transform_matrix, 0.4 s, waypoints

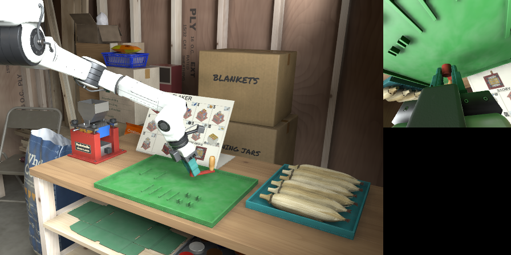R 807 -223 62, 40 -20 -89, 43 90 -1, 23. Base. Camera -173 -808 544, 82 50 -27, 52 -85 2
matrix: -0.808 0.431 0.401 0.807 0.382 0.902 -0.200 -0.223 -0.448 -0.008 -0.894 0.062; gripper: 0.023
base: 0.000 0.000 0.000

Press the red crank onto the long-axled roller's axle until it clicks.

matrix: -0.976 0.018 0.215 0.791 0.017 1.000 -0.005 -0.157 -0.215 -0.001 -0.977 0.092; gripper: 0.000
